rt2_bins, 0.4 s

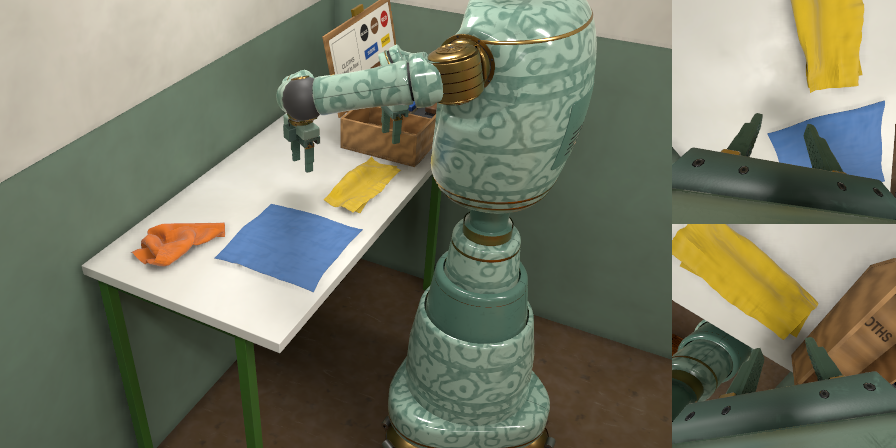R 342 -133 125, 0 0 -100, 76 -65 0, 59. L 484 105 117, 0 0 -100, -87 49 0, 59. Base. Camera -403 1517 1075, 40 -72 -57, -87 -49 0

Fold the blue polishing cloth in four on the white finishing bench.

0 128 128 128 128 128 128 119 128 128 128 128 128 128 119 130 182 114
